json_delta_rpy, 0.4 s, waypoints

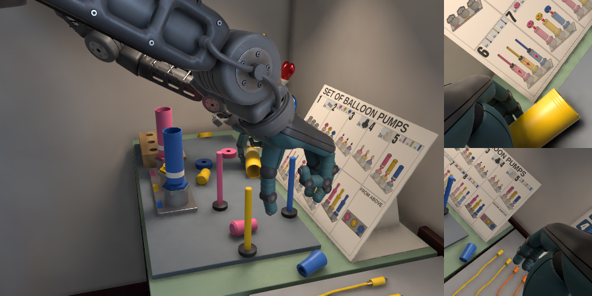R 464 -488 1015, 0 -1 -100, 97 26 0, 59, tips 15 10 124, 24 84 125, 6 84 125, -10 40 66. L 622 96 801, 4 13 -99, -95 31 0, 41, tips 15 -18 125, 24 -74 125, 6 -74 125, -10 -40 66. Base. Camera 246 -913 1285, 25 89 -38, 96 -27 -1

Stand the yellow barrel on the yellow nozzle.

{"right": {"position": {"x": -0.1, "y": 0.8, "z": -0.7}, "thumb": {"thumb_x": -0.3, "thumb_y": -0.2, "thumb_z": 0.0}, "ring": {"ring_x": 0.0, "ring_y": 0.0, "ring_z": 0.1}}, "left": {"position": {"x": 0.0, "y": 0.0, "z": 20.0}, "grip": 0.25, "thumb": {"thumb_x": 2.9, "thumb_y": -36.3, "thumb_z": -11.8}, "index": {"index_x": -2.3, "index_y": 19.1, "index_z": -5.2}, "middle": {"middle_x": -1.0, "middle_y": 18.2, "middle_z": -6.4}, "ring": {"ring_x": 0.0, "ring_y": -0.1, "ring_z": -5.5}}, "base": {"forward": 0.4, "left": 0.0, "turn_left": 0.0}}
